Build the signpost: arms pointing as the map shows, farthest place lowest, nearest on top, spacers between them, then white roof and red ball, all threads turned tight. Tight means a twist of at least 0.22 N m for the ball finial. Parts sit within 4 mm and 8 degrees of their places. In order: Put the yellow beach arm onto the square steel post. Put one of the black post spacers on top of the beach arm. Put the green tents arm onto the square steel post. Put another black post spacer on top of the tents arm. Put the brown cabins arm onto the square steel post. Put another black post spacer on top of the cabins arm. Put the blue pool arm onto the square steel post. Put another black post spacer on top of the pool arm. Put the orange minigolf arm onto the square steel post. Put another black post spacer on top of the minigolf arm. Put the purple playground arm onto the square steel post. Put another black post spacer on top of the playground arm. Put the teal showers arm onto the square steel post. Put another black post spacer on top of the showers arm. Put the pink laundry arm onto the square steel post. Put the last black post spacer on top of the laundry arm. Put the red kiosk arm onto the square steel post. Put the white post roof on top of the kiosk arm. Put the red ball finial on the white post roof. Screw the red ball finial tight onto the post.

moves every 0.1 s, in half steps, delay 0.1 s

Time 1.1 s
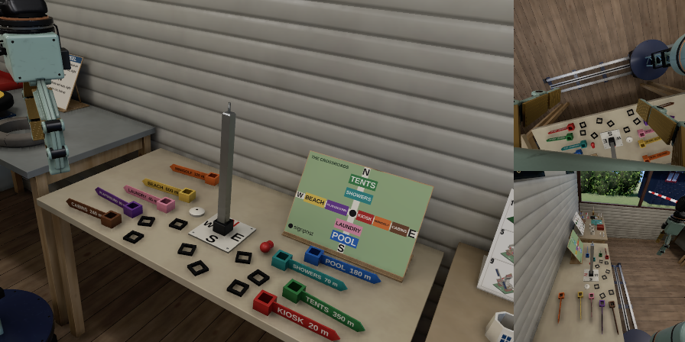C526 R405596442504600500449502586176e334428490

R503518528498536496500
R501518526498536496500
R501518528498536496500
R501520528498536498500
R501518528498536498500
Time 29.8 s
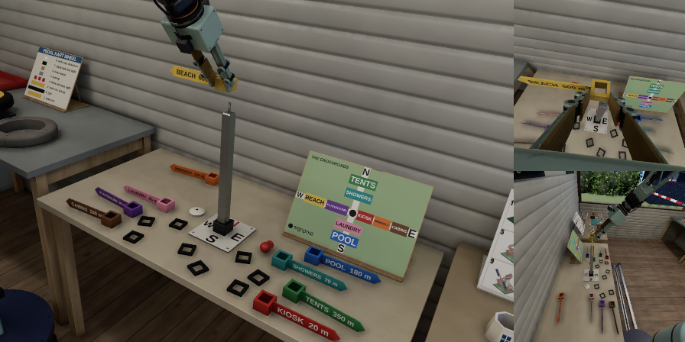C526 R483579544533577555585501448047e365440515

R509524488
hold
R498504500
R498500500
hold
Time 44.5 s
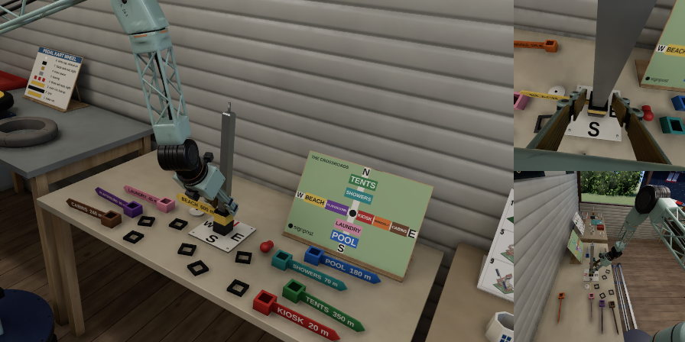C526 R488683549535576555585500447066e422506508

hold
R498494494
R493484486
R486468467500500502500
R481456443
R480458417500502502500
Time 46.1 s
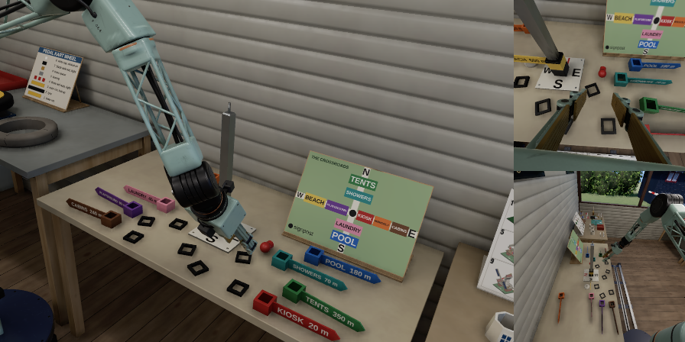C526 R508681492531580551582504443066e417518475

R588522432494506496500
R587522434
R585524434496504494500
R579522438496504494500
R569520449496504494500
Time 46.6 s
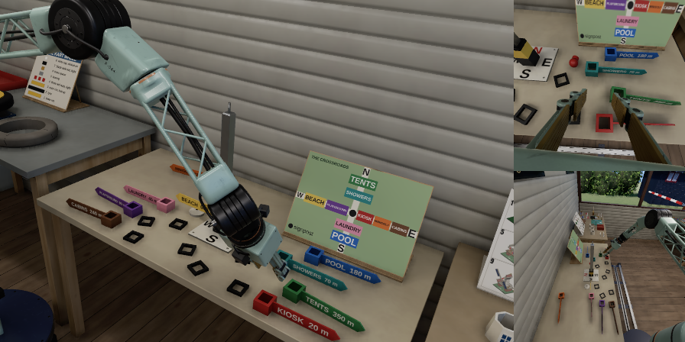C526 R530687474531582548581503442066e422540468

R554516465496504494500
R537512480
R522506491
hold
hold
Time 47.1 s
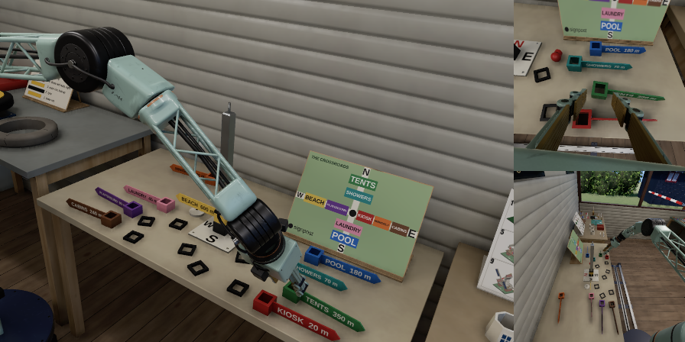C526 R538690468533582547581501441066e423551466

R500500502498502498500
R500500502
hold
hold
R504514504
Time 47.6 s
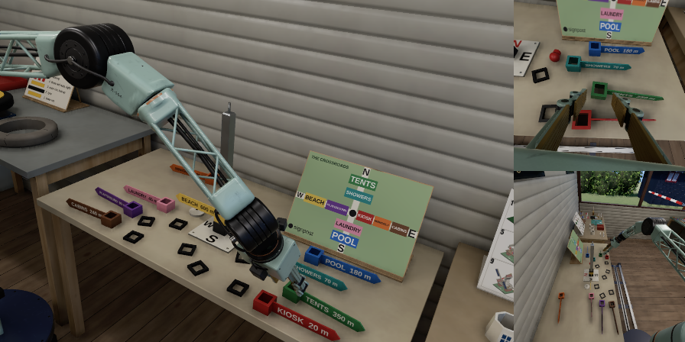C526 R538690468534582546580500440066e423549467

R508530508
R509548512
R507552514
R507544512
R506528508
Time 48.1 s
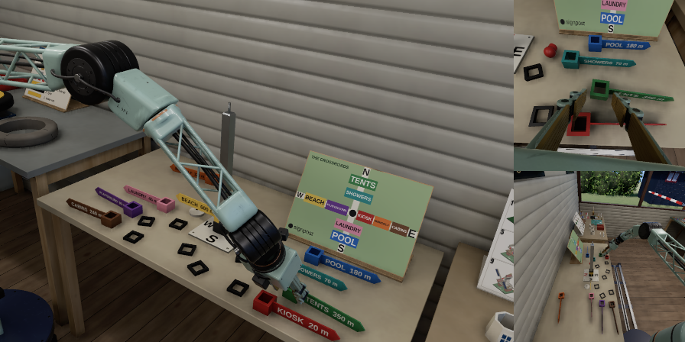C526 R540701471533582546581501441066e425560468

R504512504
hold
hold
R500500498500500500468
hold
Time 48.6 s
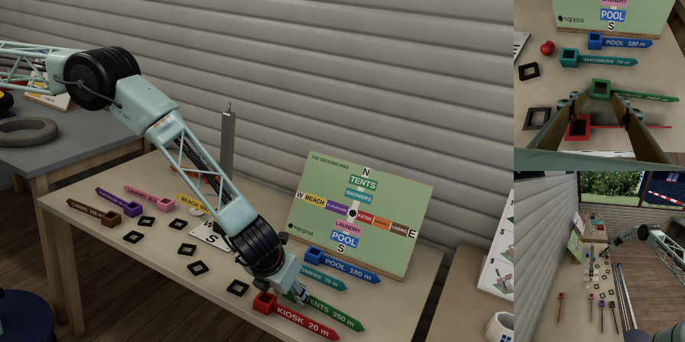C526 R540702471534582546580500441065e425561469

hold
hold
hold
hold
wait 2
R498486500500498498500
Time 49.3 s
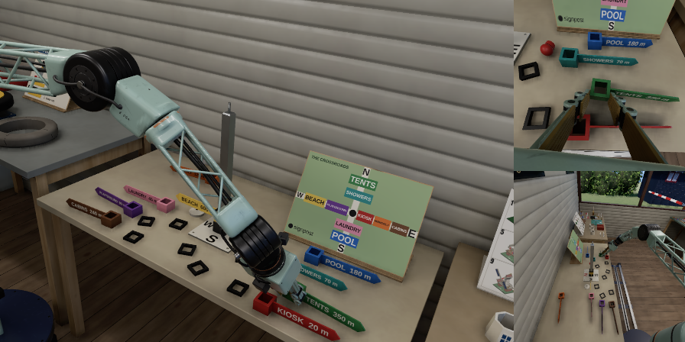C526 R540702471534582546580500441047e425561469

R494466502500494498500
R490436509500484500500
R483412521500476502500
R476402533500470502500
R474396539500466500500
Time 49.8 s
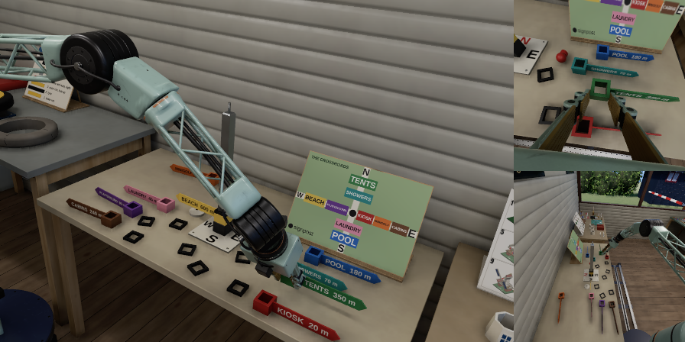C526 R538688474529582550587499451047e424552469

R474398543500464500500
R472400545502464502500
R472402547502464502500
R473402549504466500500
R473402551504468500500
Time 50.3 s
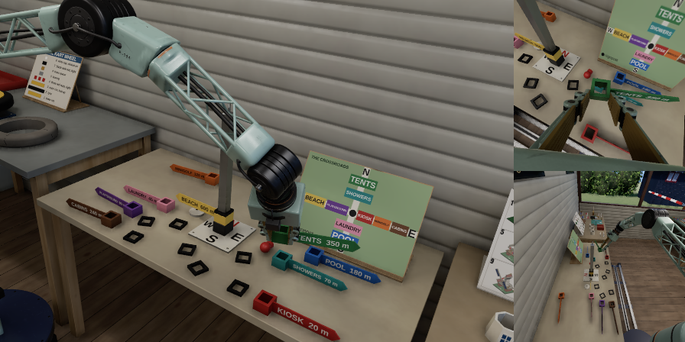C526 R530659487511583555599497484047e423532477

R474400549502468502500
R476402547502470502500
R475402549502472502500
R473400549504472502500
R471402551504472502500
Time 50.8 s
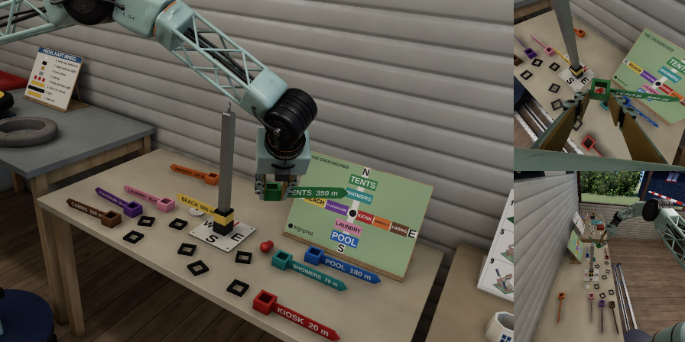C526 R523633500497583556599497510047e421518486

R471404553502472502500
R471404553502472502500
R471404555502472502500
R469408557502472502500
R465410558502470504500
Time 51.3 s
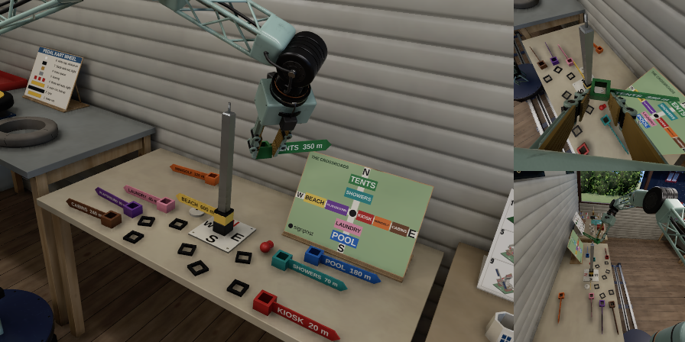C526 R515608514483583553594497534047e419505497

R465410560504468504500
R465414562502466504500
R463418566502466504500
R461422568502464504500
R461432566502462504500
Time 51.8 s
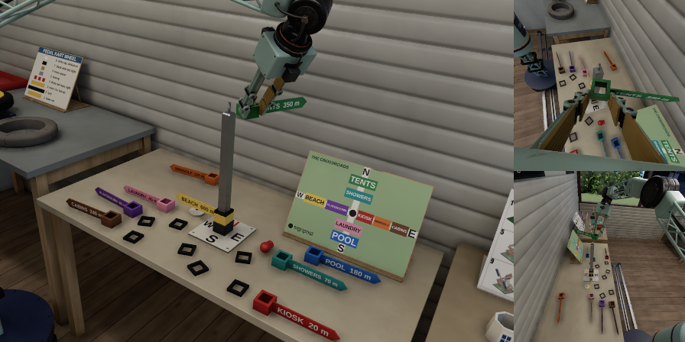C526 R505586531467583545579498561047e417497510

R461446564502462506500
R463462558502464506500
R472486547502468504500
R480508533502474504500
R489522519502484504500
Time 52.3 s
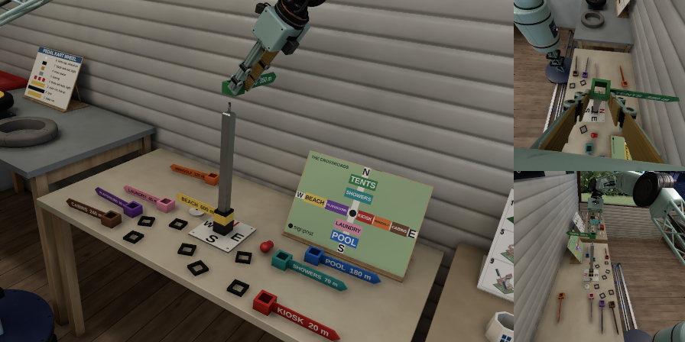C526 R497578545453583532556500583047e419497524

R496522508502492502500
R498512500
hold
R500498500500500500500
hold
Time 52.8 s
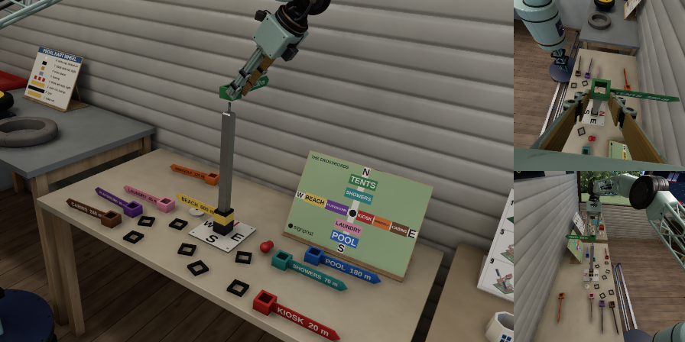C526 R496582546452582531553500585047e420499525

hold
R498512500
R498528498
R498544498
R500550498
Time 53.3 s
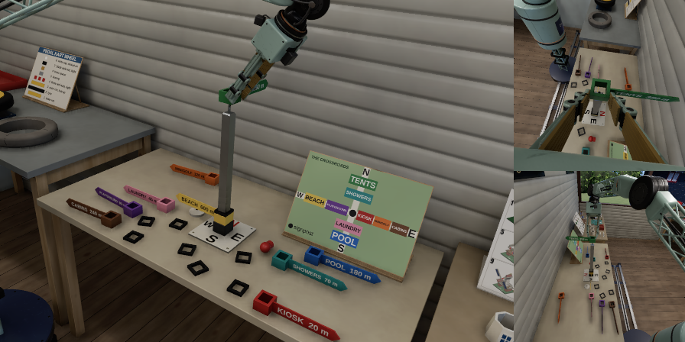C526 R496587546451582531553500585047e420500525

R500546500
R500538500
R500538500
R500548500
R500568500
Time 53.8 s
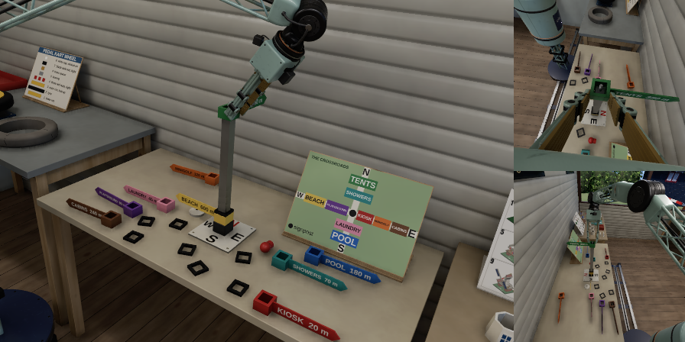C526 R496600546451582531553500585047e422503525

R500584500
R500592500
R500592500
R500592500
R502592500
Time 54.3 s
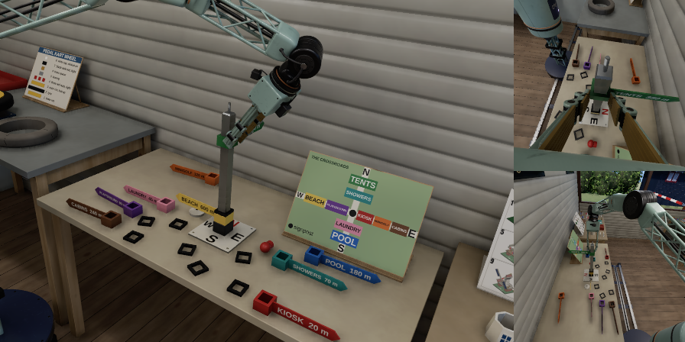C526 R496625546451581531553500585047e427514525

R500592500
R500592498
R500592498
R500592500
R500592500
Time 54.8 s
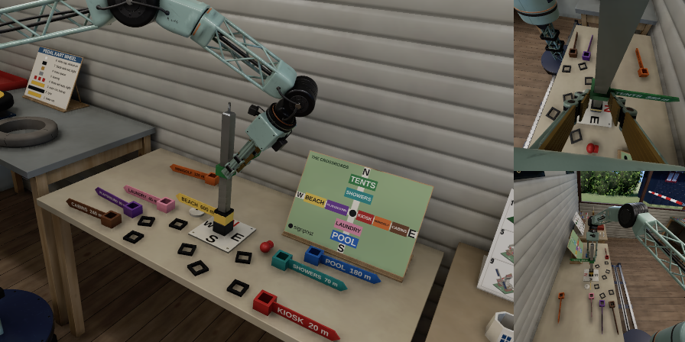C526 R496648546451581531553500585047e431526525

R500590500
R502588500
R500584500
R500570500
R500552500
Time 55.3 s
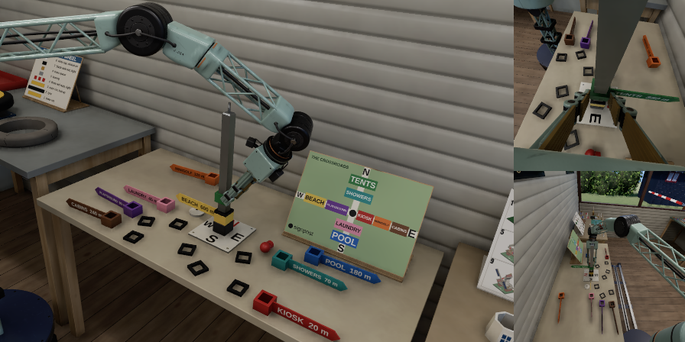C526 R496675546451581531553500585047e436545524

R500530500
R500514500
R502504500
hold
R500500500
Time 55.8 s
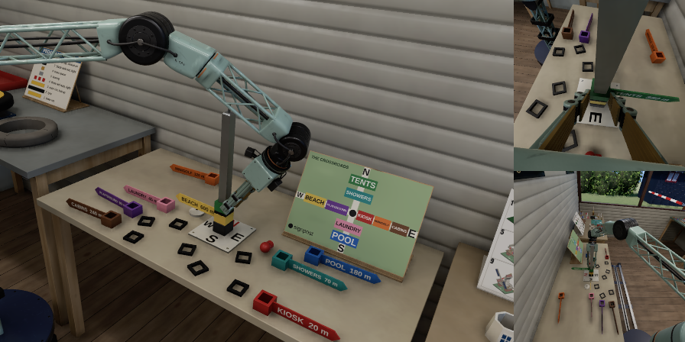C526 R496679546451582531553500585047e436548525

hold
R500502500500500500518
hold
hold
hold
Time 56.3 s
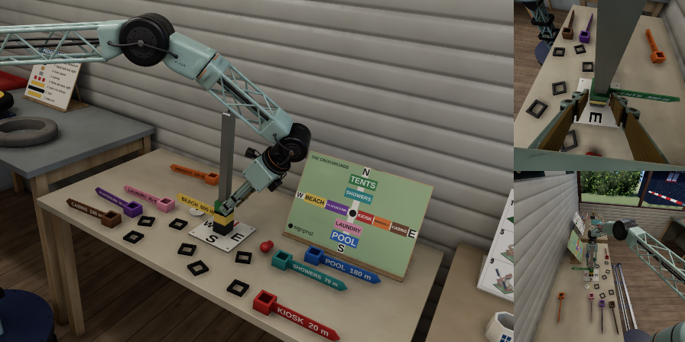C526 R496679546451582531553500585066e436549525

R500498498
R506490494
R513478487500498498500
R516466467500494498500
R515462447500490500500
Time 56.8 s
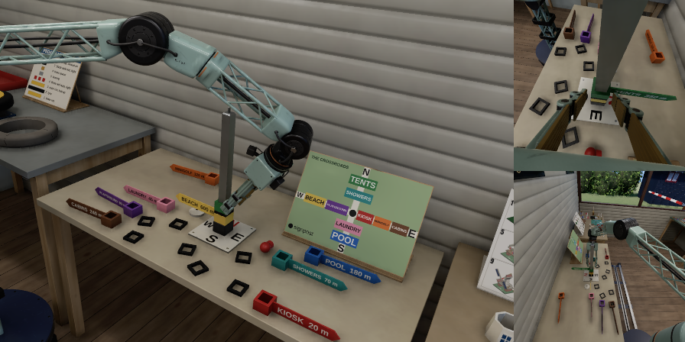C526 R498675542451582529551500586065e436548523

R502472426500486502500
R480490419500480502500
R454506424502478502500
R435518441502480504500
R418530462500476508500
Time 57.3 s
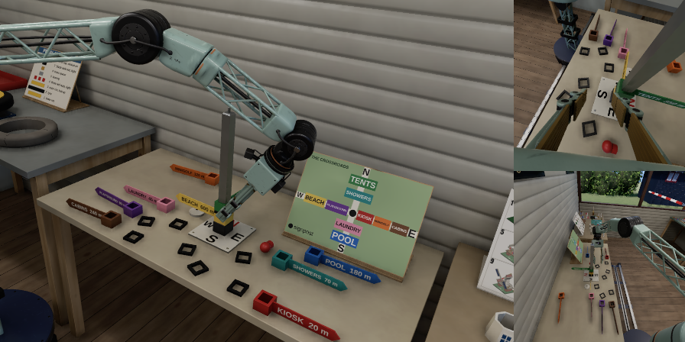C526 R490673523446581523537498593065e435544514

R413540478499472510500
R418556492499474510500
R430568498497478510500
R448568501498484506500
R464558504498490504500
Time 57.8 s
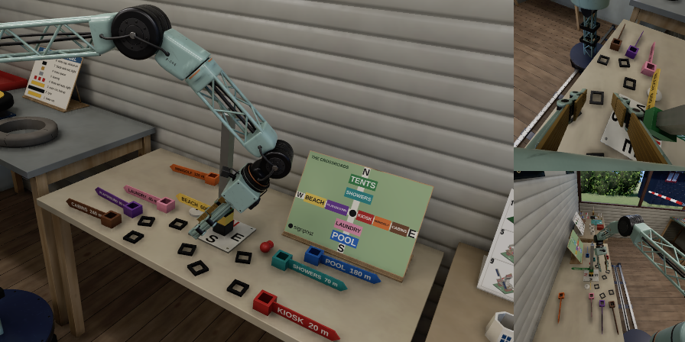C526 R471688520437577512518499598065e435545518

R480540503
R488526503500498500500
R494512502
hold
R502500500
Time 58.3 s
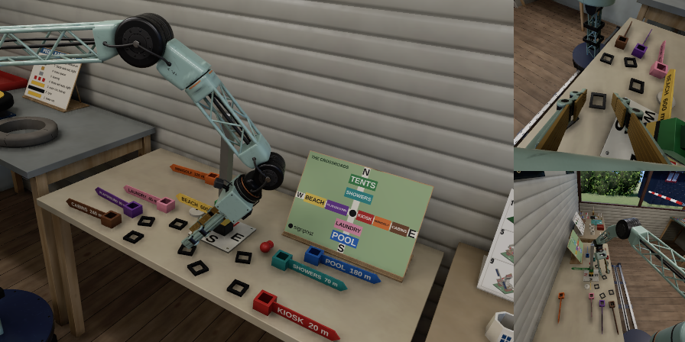C526 R468694521436576511516499599065e436548519

hold
hold
hold
R496510500
R492522502
R486536501
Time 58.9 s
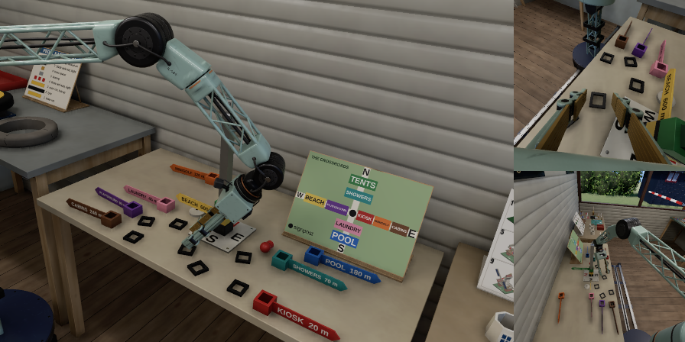C526 R467696521437577511516500599065e436550519

R486540501
R488532501
R492520502
R496510502
hold
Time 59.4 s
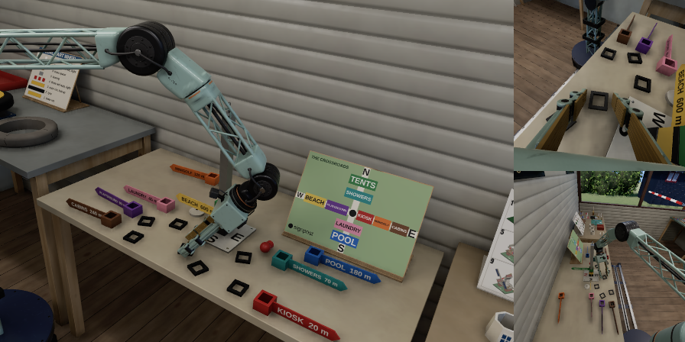C526 R464704521436576511516500599066e437554519

R500500500
R500498500498500500468
R500500500
hold
hold
